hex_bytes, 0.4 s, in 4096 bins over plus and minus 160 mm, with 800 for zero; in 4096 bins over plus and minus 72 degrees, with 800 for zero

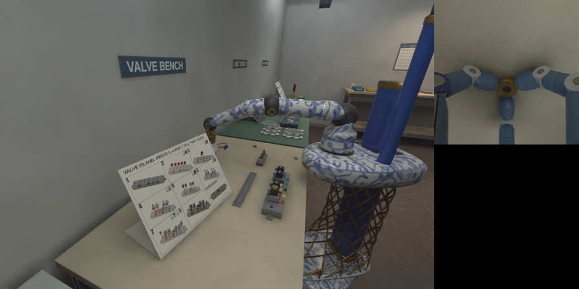R -34 563 1037, 0 100 0, -40 0 -92, 23, tips 0 -19 133, 16 10 133, -17 10 133. Base. Camera 565, 0 38 92, 100 -1 0

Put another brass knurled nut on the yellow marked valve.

8048027398008007D5F8C8008137DE7DB7EA7DB8297F27D4800800800
